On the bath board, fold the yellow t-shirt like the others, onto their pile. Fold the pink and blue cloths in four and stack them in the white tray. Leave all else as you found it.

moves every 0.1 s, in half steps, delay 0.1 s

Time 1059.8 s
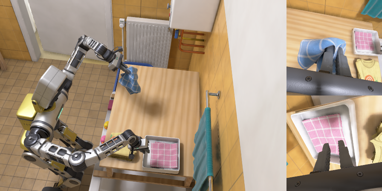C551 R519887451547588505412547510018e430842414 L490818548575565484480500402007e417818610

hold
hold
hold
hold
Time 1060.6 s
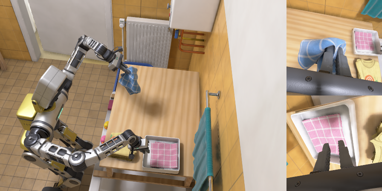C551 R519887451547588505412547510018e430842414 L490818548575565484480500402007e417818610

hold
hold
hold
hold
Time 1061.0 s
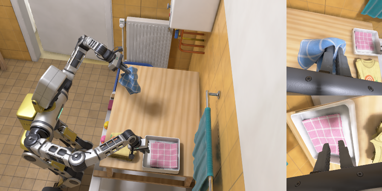C551 R519887451547588505412547510018e430842414 L490818548575565484480500402007e417818610

hold
hold
hold
R494496504498494496538 L500500500500504498500
R488490507495488490500 L500500500500510498500
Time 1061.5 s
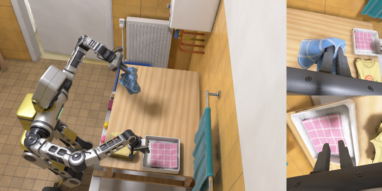C551 R518887452548587505412548508020e429842413 L490818548575564484479500402007e417819611

R481484511491482483500 L498498500500516500500
R475480517487478479500e476480467 L496498500498520500500
R471480520487476477500 L496498500500520500500
R471478520487474477500 L496498502500522500500
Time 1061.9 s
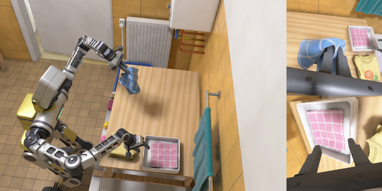C551 R513882455560580507420560491056e425839406 L490818548572564474466500406007e417822613

R473480518487474477500 L496500500500522500500
R473480520487476477500 L496500500500522500500
R473480522487476477500 L498498500500522500500
R473480522487474477500 L498498500500522500500
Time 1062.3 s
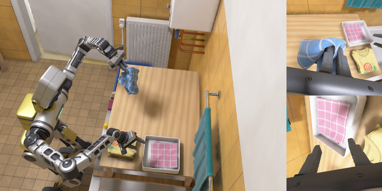C551 R507878460572568512438571468056e420837400 L489818548566564461449500414007e417825615

R473480522487474477500 L496500500500520500500
R473482522487474477500 L496500500500520500500
R473482520487476477500 L496500500500522500500
R473482522487476477500e483498483 L496500500500522500500
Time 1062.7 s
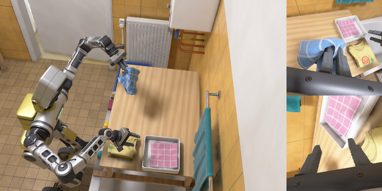C551 R501873465580557520458576451056e416838396 L488818548559564451436500423007e417827616

R473482522487474477500e483496485 L496500500500522500500
R473482522487474477500 L496498500500522500500
R475482523487474477500 L498498500500522500500
R474482525487476477500 L498498500500522500500
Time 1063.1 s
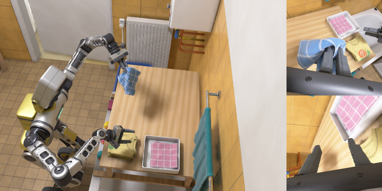C551 R496870469583547529479576439056e412838392 L488817548551564443426500433007e418829616

R474482525487476477500 L496500500500520500500
R474484525489474477500 L496500502500520500500
R472484524487474477500e487502489 L496500502500522500500
R472484526487474477500 L498500500500522500500e506496494
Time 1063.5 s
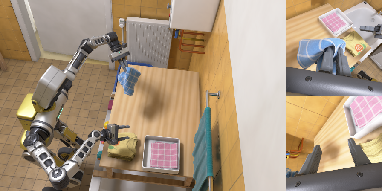C551 R490866475584536541503572430056e409839389 L487817548542564436416500446007e419830615

R474482527487474477500 L496500500500522500500
R474484527487476477500 L496498500500522500500
R474486527487476477500 L496500500500522500500
R474486527487474477500e494518492 L496500500500520500500
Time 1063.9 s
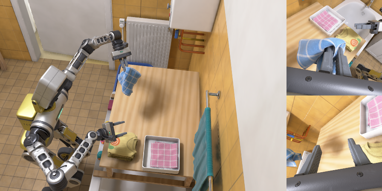C551 R485863481580527553528562426056e408840388 L486817548531564430408500460007e421829614

R474484529487474477500e497526490 L496500502500520500500
R474484529487476477500e498524492 L498500500500522500500
R476486529487476477500e500518496 L498500500500522500500
R476486529487474477500e500514498 L496500502500522500500
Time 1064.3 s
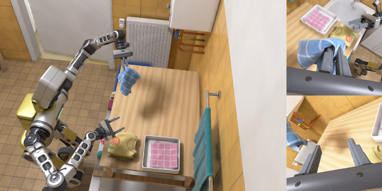C551 R479860487573520565551547428056e407845386 L485817548519564426403500475007e424828612

R474484531487474477500e502510500 L496498502500522500500
R474484531487474477500e502504500 L496498500500522500500
R474486531489474477500e504498504 L496500500500520500500
R476488531489474477500e506494506 L496500502500520500500
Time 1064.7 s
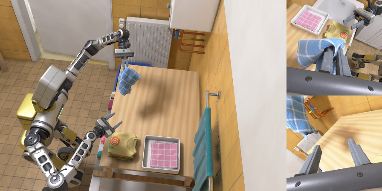C551 R474857493562515577571531436056e408846386 L484817549507564424400500491007e427827608

R476486531487476477500e508488508 L496500502500522500500
R476486531487476477500e507478510 L498500500500522500500
R474488533487474477500e507470512 L498500500500522500500
R476488533487476477500e509466517 L496500502500520500500
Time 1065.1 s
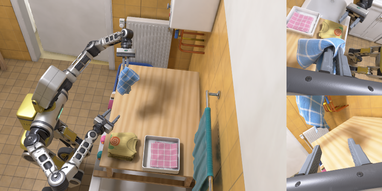C551 R468853501548513587587509451056e409842389 L484817549493564424400500509007e431826604

R480488527489480481500e505468512 L496500502500516500500
R485492519493484488500 L498500502500512500500
R493496510496492494500
hold
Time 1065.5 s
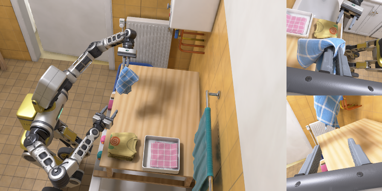C551 R466852504541514590591500459056e410836391 L483817549487564424401500516007e434825602

L500500500500500500500
hold
hold
hold
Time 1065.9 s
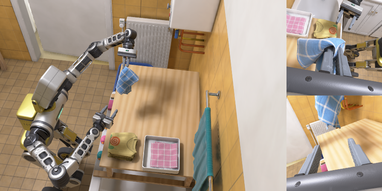C551 R466852505541514590591500459056e410836391 L483817549487564424401500517007e434825602

hold
hold
hold
hold
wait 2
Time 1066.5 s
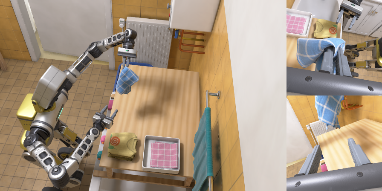C551 R466852505541514590591500459056e410836391 L483817549487564424401500517007e434825602

hold
hold
hold
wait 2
R506498496504496500518 L492500496500502500500
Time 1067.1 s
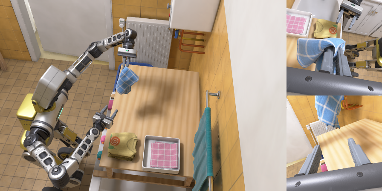C551 R466852505541514590591500459056e410836391 L483817549487564424401500517007e434825602

R511496491508490498500 L484502493500506500500
R519494487514482497500 L475506488500508500500
R523492485518478497500e510504507 L469508484500510500500
R523492487520476497500e515508511 L467508484500512500500
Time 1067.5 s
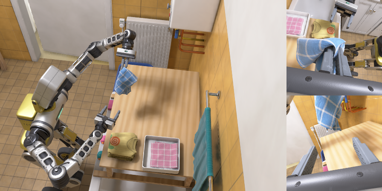C551 R469851502530505595595502470074e411837392 L478818547483564425402500522007e432827604

R521492489520476497500e521516515 L467508484500512500500
R521492491520476497500e527522520 L469508484500512500500
R518490493520478495500e529524522 L469508486500510500500
R514492497520478495500e531528524 L471506486500510500500
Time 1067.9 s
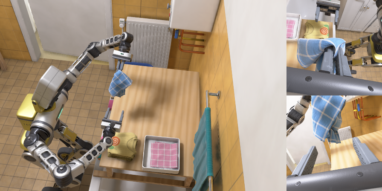C551 R473849500515491598599503485074e416841395 L472820544478564427404500529007e431828606

R510492497522476497500e530526528 L471506486500512500500
R508492496522476497500e530528530 L473506486500512500500
R504492498520476497500 L475506488500512500500
R502490502520476495500 L475506488500510500500
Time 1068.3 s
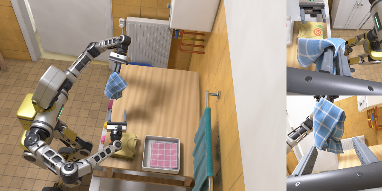C551 R475847499495474597600500505074e423847402 L465821541471564429407500538007e431829607

R502492504520476495500 L475506488500508500500
R500492508520478497500 L477506491500508500500
R499490512520478497500 L479506491500508502500
R499490516520476497500 L479506489500508502500
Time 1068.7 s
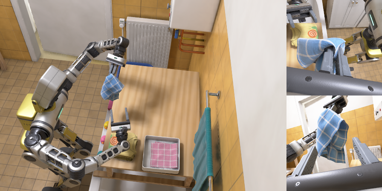C551 R475846500480462591598496520074e430853411 L461822539467564431410500543007e430830608

R501490518520476497500 L479504489500508500500
R499492522520476497500 L479504491500506500500
R499492524520476495500 L481504491500506500500
R496492528520478497500 L482504493498508500500
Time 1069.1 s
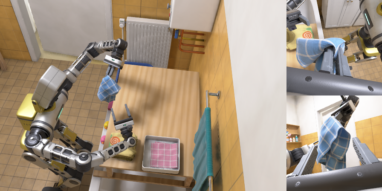C551 R475844505461449577592488538074e436859426 L456823536463564433412499548007e430831608

R496490528520478497500 L482504493498508500500
R497492524516482497500 L486504493500506500500
R497496518512486499500 L490502495
R498498508 L496500498500502500500
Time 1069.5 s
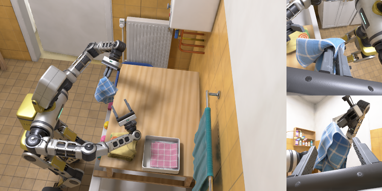C551 R475842510451442565585481548074e438863443 L453824535460564435415500552007e430831609

R498500504502498500500 Le496494500
R500498500
hold
L500500500
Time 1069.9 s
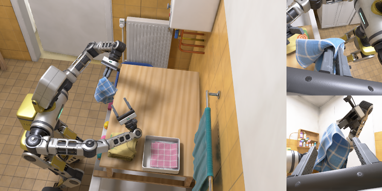C551 R474842511450441563585481549074e438863444 L453824535460564435415500552007e429830609

hold
hold
hold
hold
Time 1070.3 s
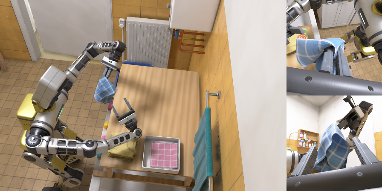C551 R474842511450441564585481549074e438863444 L453824535460564435415500552007e429830609

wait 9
R496496506
R489488511
R485480519
R482474525
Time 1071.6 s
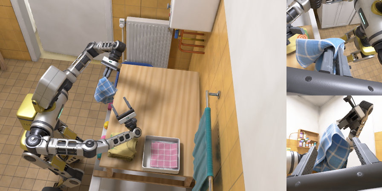C551 R473840512450441564585481549074e438862442 L453824535460564435415500552007e429831609

R480474527
R478474527
R478472527
R480474527
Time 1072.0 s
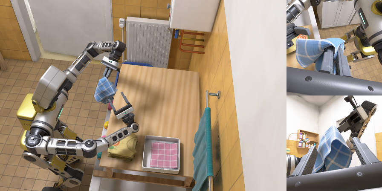C551 R468834519450441563585481549074e438858441 L453824535460564435415500552007e429831609

R485480521
R487484515
R494492508
hold
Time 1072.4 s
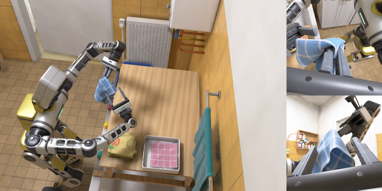C551 R465830522450441564585481549074e438856441 L453824535460564435415500552007e429831609

hold
R500500500
R500500500502500500460
R500500500502500500460
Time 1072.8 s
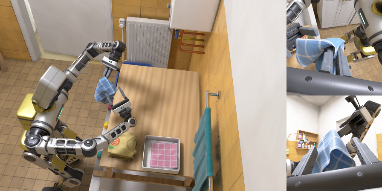C551 R466830522450441563585480549053e438857441 L453824535460564435415500552007e429830609

R500500500500500500460
R500500500500500500466
hold
hold
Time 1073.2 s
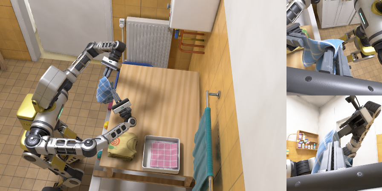C551 R466830523450441563585480549002e438857441 L453824535460564435415500552007e429830609

hold
hold
hold
hold
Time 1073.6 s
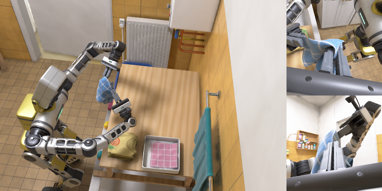C551 R466830523450441563585480549002e438857441 L453824535460564435415500552007e429830609

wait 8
R500494500 L500496500
R500482500e500482498 L500482500e500482500
R500466500e500464498 L500466500e500464500
R498454500e500454498 L498452498e500454498
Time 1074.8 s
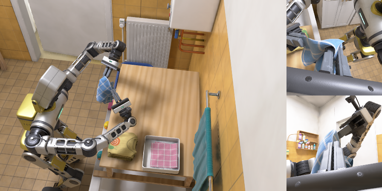C551 R466827523450441563585480549002e438853441 L453821535460564435415500552007e429827608

R500452500e500456498 L500452500e502456496
R500456500e500458498 L500456500e502460498
R500462500e500460498 L500464500e500462500
R500474500e500468498 L500474500e498466504
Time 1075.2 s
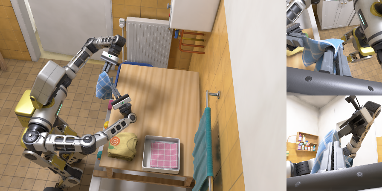C551 R465817523450441563585480549002e438844441 L453811535460564435415500552007e430818608

R500488500 Le500482504
hold
hold
hold
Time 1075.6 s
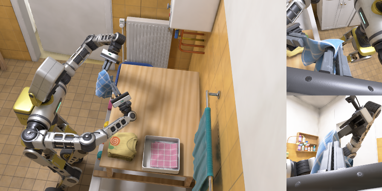C551 R465815523450441563585480549002e438842441 L453810535460564435415500552007e429816609

hold
hold
hold
hold
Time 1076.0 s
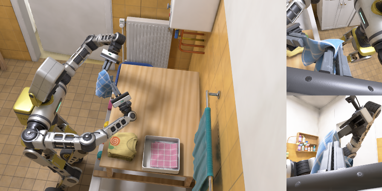C551 R465815523450441563585480549002e438842441 L453809535460564435415500552007e429816609

R506500498494506500500 L508500500500498500500
R512498497490510501500 L520500501500494500500
R520496493484516501500 L532500502500490500500
R524496493480520503500 L538500502500486500500
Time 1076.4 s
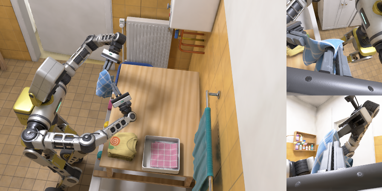C551 R467815522454444568587483545002e438839437 L455809535462564434413500550007e430815608

R529496492480522503500 L542500504500486500500
R529494492480522503500 L542500504500486500500
R529494492478522503500 L542500502500486500500
R529494492478522503500 L542500502500486500500
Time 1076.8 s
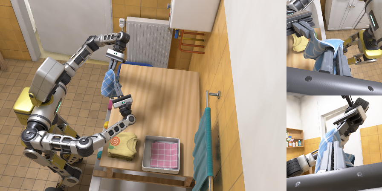C551 R473814520467454583594491533002e436832428 L464809536468564430409500541007e432815606

R528496494478524503500 L542500502500486498500
R528496494478524503500 L542500504500486498500e507490490
R527496492478522503500 L542498504500486500500e505488490
R527496492478520503500 L542498504500486500500
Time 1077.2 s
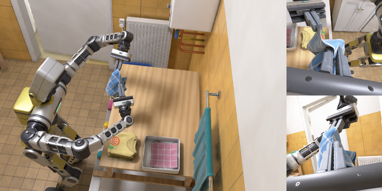C551 R479813519483468593598497517002e432824421 L473809537476564427405500531007e433814604

R522496493482518501500 L534500502500488500500
R516496497488514501500 L524502501500492500500
L512500501
R502500500498502500500 L504500500500498500500
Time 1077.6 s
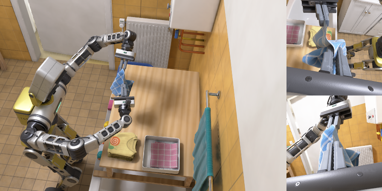C551 R483812517494479598600500506002e430819419 L480809537481564426403500524007e435813602

hold
hold
L500498500
hold
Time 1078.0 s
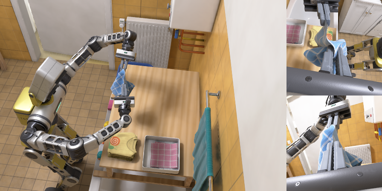C551 R483812517494480598600500506002e430819419 L480809537481564426403500524007e435813602

hold
hold
L500500500500500500540
L500500500500500500540
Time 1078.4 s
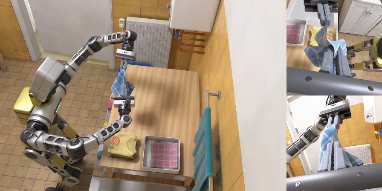C551 R483812517494479598600500506002e430819419 L480809537481564426403500524010e435813602

L500500500500500500535
hold
hold
hold
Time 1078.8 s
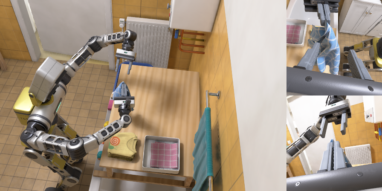C551 R483812517494480598600500506002e430819419 L480809537481564426403500524059e435813602

hold
hold
hold
hold
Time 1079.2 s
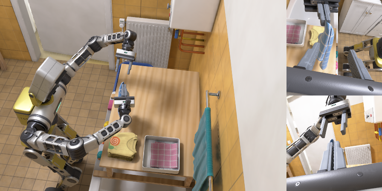C551 R483812517494480598600500506002e430819419 L480809537481564426403500524059e435813602

hold
Re498492504
Re495474512
Re493466516
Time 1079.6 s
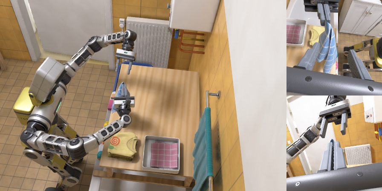C551 R483812517494479598600500506002e429817420 L480809537481564426403500524059e435813602

Re493464520
Re493464522
R502500500e491466519 L500496502
R506500498496506502500e490478503 L501488512
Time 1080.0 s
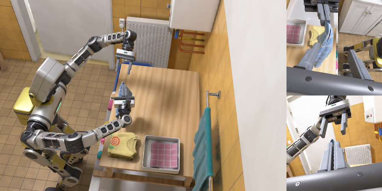C551 R483812517494479598600500506002e428809424 L480809537481564426403500524059e435813602

R510502497492514504500 L503478522
R517500491490522503500 L506470530
R519500489486526503500 L508468535
R523500487486528503500 L508476533500498500500
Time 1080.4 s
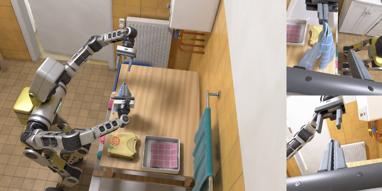C551 R487812516509487599600502492002e424805421 L481803543481564426403500524059e435810600

R523500487486528503500 L508488527498494498500
R525500485486528505500 L511502523492484496500
R525500483484528505500 L511512521488476495500
R525500483484528503500 L511524519488472495500
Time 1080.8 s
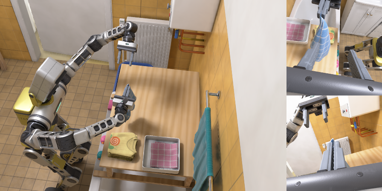C551 R492812513529498596596503471002e419798419 L483803548491561421401503513059e432813605

R527500482486528503500 L513532515488472495500
R527500480486528503500 L513536511486472495500
R527500482486528505500 L513536509486470495500
R525498483488528505500 L510532507488472495500
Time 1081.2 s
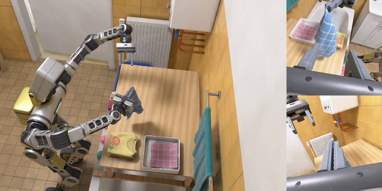C551 R498812508548509587588502452002e414793419 L486810551511553416401506492059e424822615

R523500485488528505500 L508528502488474495500
R525500485492530508500 L506524496490476495500
R525498487496532508500 L504520492490478495500
R523496487495530510500 L503516488490478497500
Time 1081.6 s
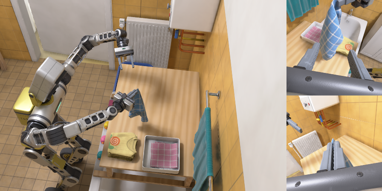C551 R502812506563517576577502436002e412790420 L487815550526547415403508475059e416829621

R523496485495530510500 L501516484490478497500
R523494489495530510500 L499516482490478495500
R523498487497532510500 L501516478492478496500
R521494489498530508500 L502516474492478498500
